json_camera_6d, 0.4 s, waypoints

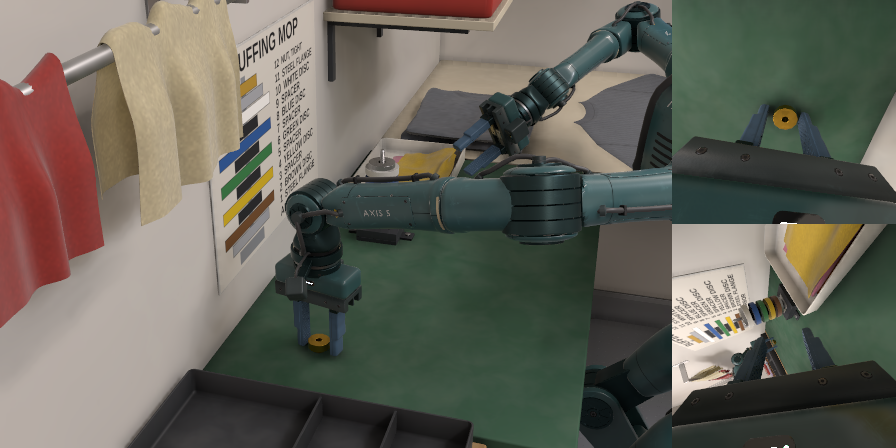R 237 -122 1560, -76 62 -19, 41 68 60, 50. L -22 164 1211, 2 89 45, -86 -21 46, 42. Base. Camera 700, -1 -90 -44
{"right": {"position": [0.237, -0.122, 1.560], "rotation": [-0.509, -0.378, 0.773, 0.408, 0.685, 0.604], "gripper": 0.050}, "left": {"position": [-0.022, 0.164, 1.211], "rotation": [-0.506, 0.395, -0.767, -0.862, -0.208, 0.461], "gripper": 0.042}, "base": [0.000, 0.000, 0.000]}

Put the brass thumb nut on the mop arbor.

{"right": {"position": [0.237, -0.122, 1.560], "rotation": [-0.509, -0.378, 0.773, 0.408, 0.685, 0.604], "gripper": 0.050}, "left": {"position": [-0.022, 0.164, 1.211], "rotation": [-0.498, 0.392, -0.774, -0.867, -0.211, 0.451], "gripper": 0.035}, "base": [0.000, 0.000, 0.000]}
